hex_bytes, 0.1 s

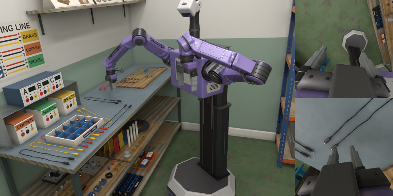R -311 620 1775, 0 100 0, -51 0 86, 34. L 162 412 1153, 0 100 0, -47 0 88, 94. Base. Camera 714, -3 37 93, 100 8 0

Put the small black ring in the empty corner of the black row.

70C8BF8028028098B1A22800800800800800800000800800800
